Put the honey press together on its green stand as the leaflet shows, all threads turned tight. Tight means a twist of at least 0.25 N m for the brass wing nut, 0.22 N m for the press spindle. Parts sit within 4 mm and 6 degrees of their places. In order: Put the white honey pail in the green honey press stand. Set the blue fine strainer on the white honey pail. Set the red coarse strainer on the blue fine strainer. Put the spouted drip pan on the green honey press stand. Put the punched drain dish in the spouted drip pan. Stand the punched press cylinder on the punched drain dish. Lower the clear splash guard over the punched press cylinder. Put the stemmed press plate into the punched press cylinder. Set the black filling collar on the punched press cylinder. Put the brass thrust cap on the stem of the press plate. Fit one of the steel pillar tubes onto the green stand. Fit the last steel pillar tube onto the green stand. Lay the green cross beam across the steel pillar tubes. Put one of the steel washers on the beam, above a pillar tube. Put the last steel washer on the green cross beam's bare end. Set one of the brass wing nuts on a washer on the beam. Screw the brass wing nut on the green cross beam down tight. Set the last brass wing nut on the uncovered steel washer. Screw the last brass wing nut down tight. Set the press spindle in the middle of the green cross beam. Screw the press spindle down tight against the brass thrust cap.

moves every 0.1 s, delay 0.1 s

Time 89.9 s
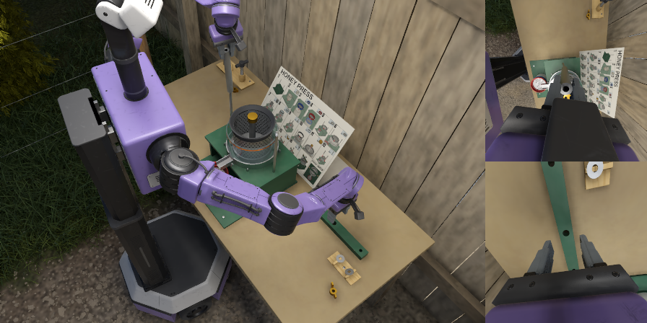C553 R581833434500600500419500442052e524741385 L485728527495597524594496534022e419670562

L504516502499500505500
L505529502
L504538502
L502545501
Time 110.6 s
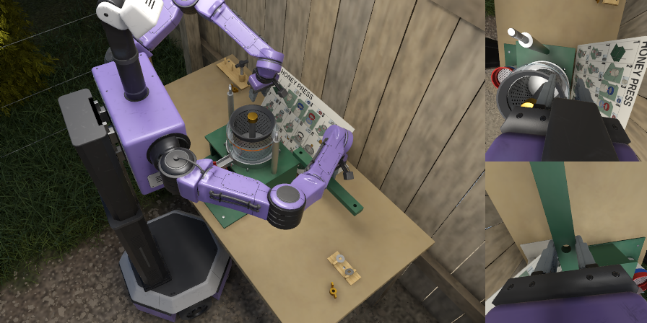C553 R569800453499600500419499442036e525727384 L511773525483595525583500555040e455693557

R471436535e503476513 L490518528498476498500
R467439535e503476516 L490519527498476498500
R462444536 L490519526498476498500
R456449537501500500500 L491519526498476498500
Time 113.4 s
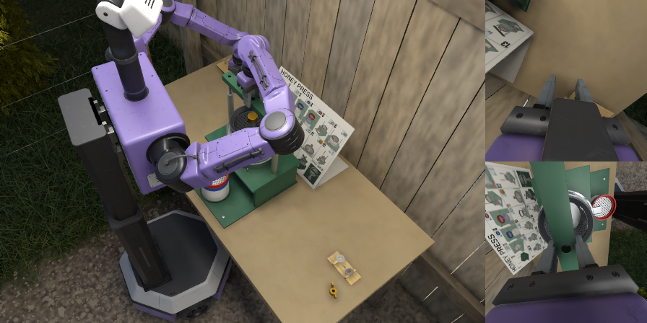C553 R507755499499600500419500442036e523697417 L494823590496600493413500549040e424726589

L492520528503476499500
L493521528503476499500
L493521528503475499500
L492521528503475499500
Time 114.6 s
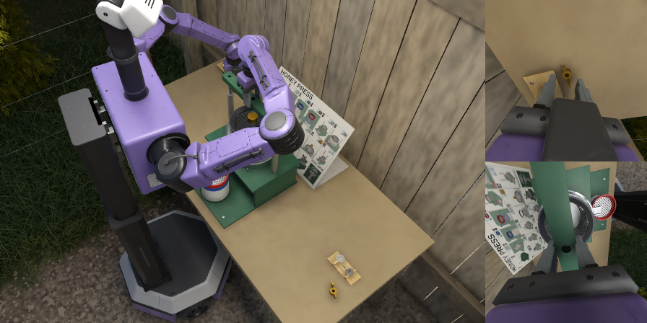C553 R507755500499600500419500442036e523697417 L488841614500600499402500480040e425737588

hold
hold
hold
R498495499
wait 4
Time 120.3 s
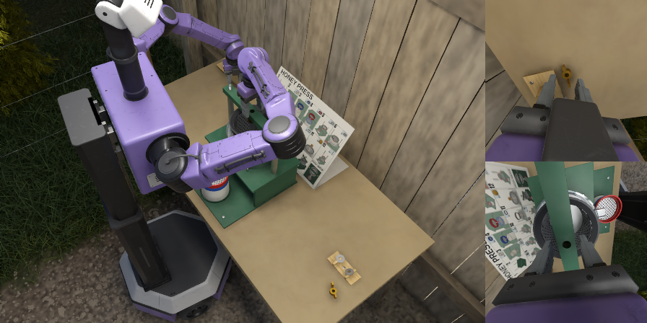C553 R508763497501600499419500442051e524700413 L488841614500600500402500481040e425737588

R537480445495500496500e496494452
R540491441494500496500e496502449
R540503441494500496500e495509450
R540515442494500496500e495516453
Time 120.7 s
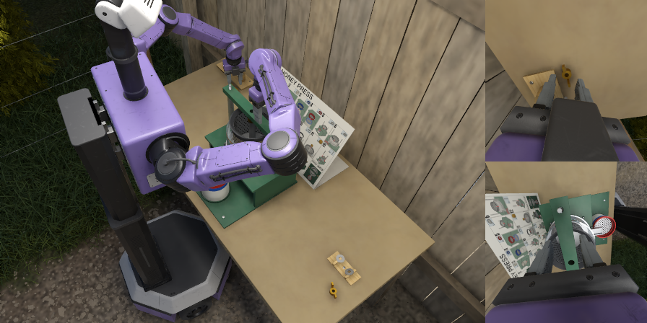C553 R521757479505600494418501442051e523700396 L488841614500600500402500481040e425737588

R540524444494500496500e495521456
R539531445494500496500e494524460
R538536447494500496500e493525463
R536539448494500496500e492527466
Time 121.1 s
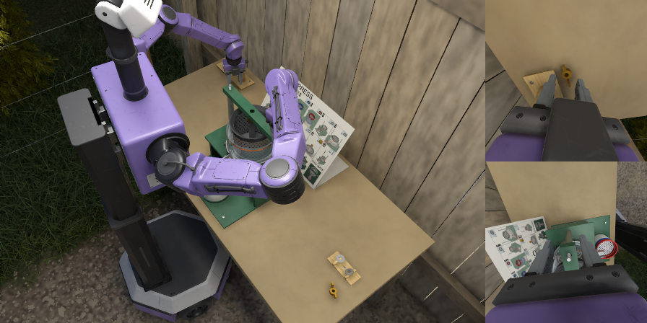C553 R534765460509599488418501442051e521707382 L488841614500600500402500481040e425737588

R535540449494500496500e491527469
R535542450494500496500e490527471
R534544451494500496500e490526476
R534546452494500496500
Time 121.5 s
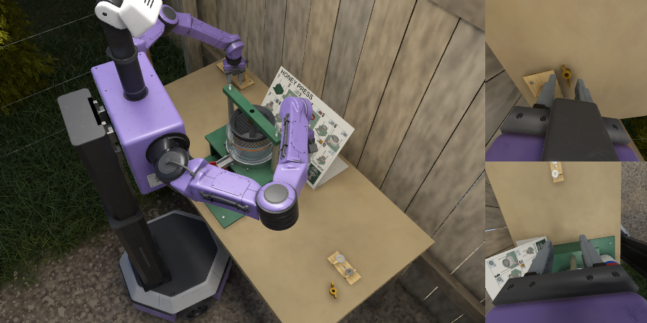C553 R545777445513598482418500442051e519714374 L488841614500600500402500481040e425737588

R533548454494500496500
R532549456494500496500
R531550457494500496500
R531550457494500496500
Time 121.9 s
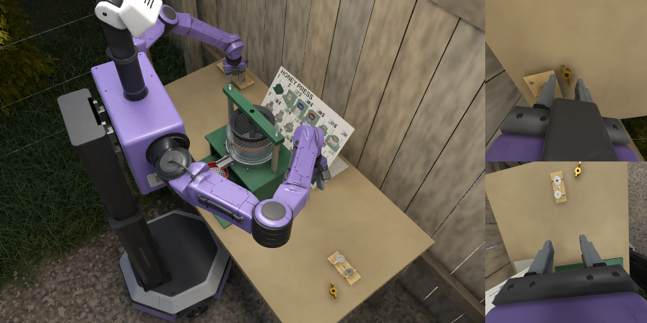C553 R556792430517596476418500442051e516722367 L488841614500600500402500481040e425737588

R532550457494499495500
R532550456495499495500e498516498
R533549456495499495500e499516500
R533549456495500496500e502518504 L500500500500499500500
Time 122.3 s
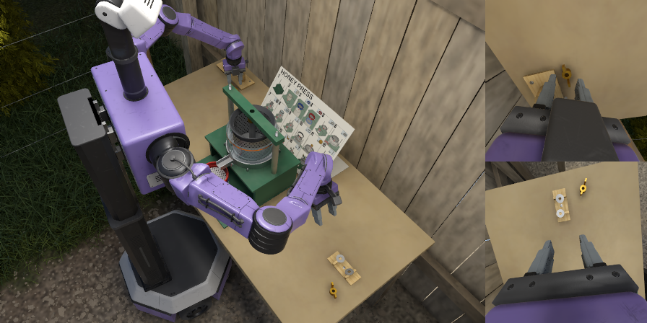C553 R568811414522593469418500442051e515728366 L488841614500600500402500481040e425737588

R533548456495500496500 L500499500
R533549456495500496500
R533548457495499496500
R531545459495499496500
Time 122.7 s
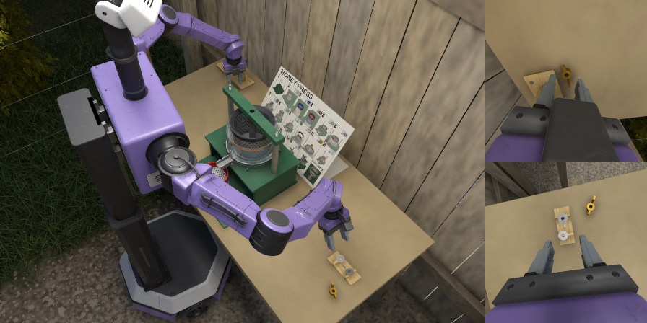C553 R580828399525590463418499443051e517733369 L488841614500600500402500480040e425737588

R528540464495499496500
R519527476
R510514488
hold
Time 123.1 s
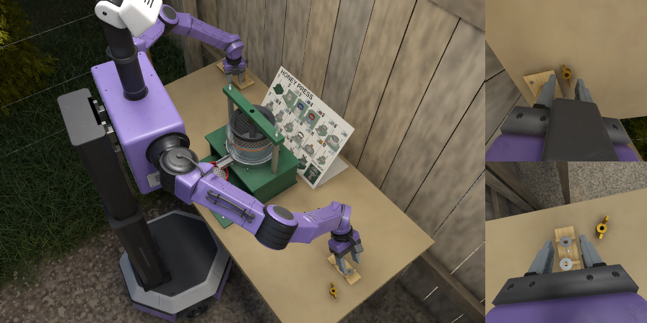C553 R588839388528587459418499442051e519738374 L488841614500600500402500480040e425737588

hold
hold
hold
hold
hold
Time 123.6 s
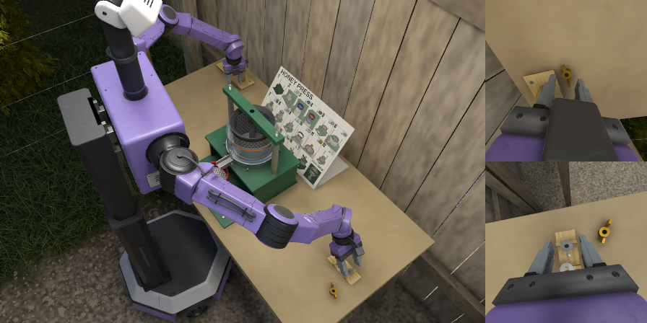C553 R589841387529587459419500442051e520738375 L488841614500600500402500480040e425737588

R500501501
hold
hold
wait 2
R501516501501501500495
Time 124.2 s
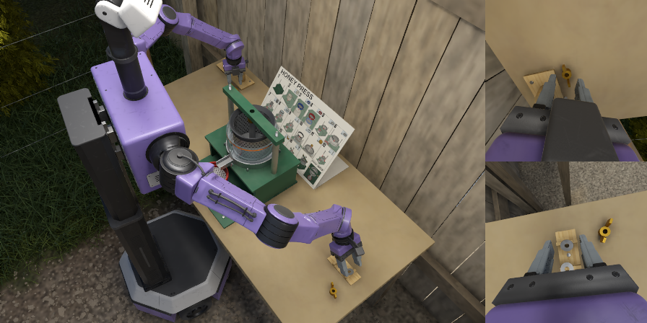C553 R589841387529587459419500442051e520739375 L488841614500600500402500480040e425737588

R502530501503501501500
R501530501e504519514
hold
hold
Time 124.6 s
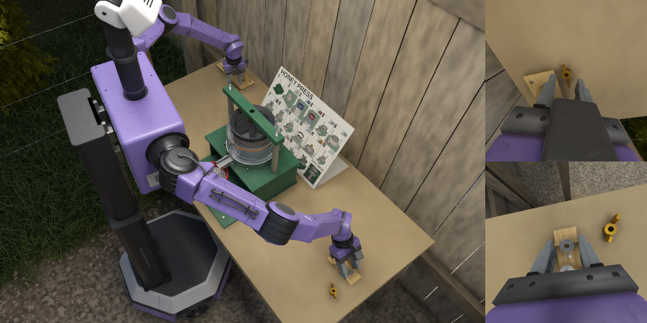C553 R589848388528588461418500443046e521742379 L488841614500600500402500480040e425737588

hold
hold
hold
hold
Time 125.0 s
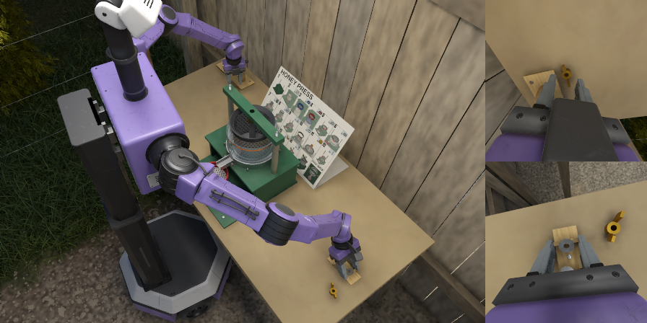C553 R589849388528588461418500443046e521744379 L488841614500600500402500480040e425737588

hold
R500500500500501500460
R500500500500501500460
R500500500500500500460
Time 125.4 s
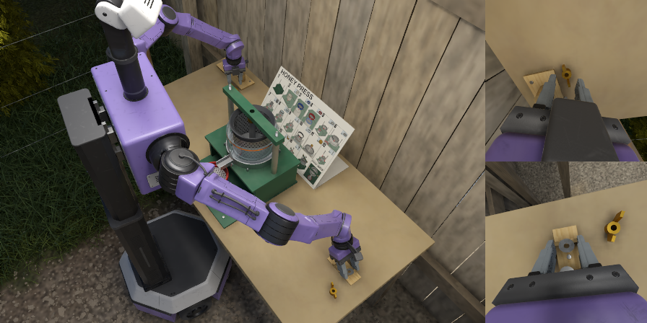C553 R589849388527588461418500443028e521744379 L488841614500600500402500480040e425737588

R500500500500500500490
R500497500500500500490
R500492500500500500490
R497484507
R492477519501500501500
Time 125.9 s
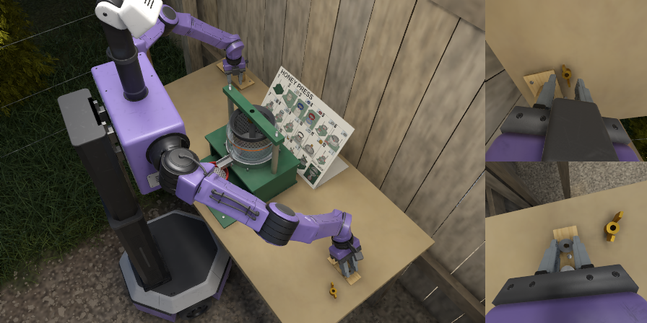C553 R589847388527588461418501443028e521742378 L488841614500600500402500480040e425737588

R487470534502500502500
R482466546504500503500
R479463553504500503500e501485497
R478462556504500503500e501487499
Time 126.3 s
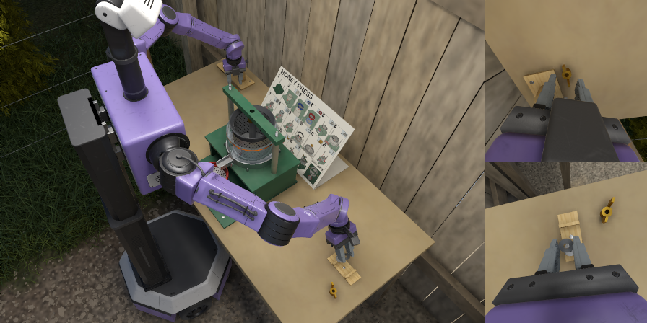C553 R585838400526590464418501443028e521738376 L488841614500600500402500480040e425737588

R478462557504500504500
R477462558504500504500
R477462559505500504500
R477462559504500503500
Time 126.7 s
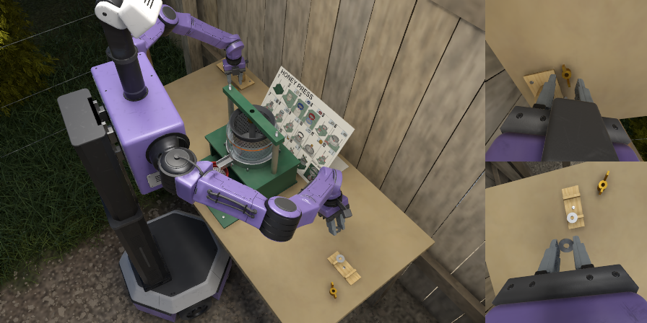C553 R576823421522592469418501443028e522731378 L488841614500600500402500480040e425737588

R477462559504500503500e509487519
R477462558504500504500e509487520
R476463558505500504500e508487522
R475463558505500504500e509485527
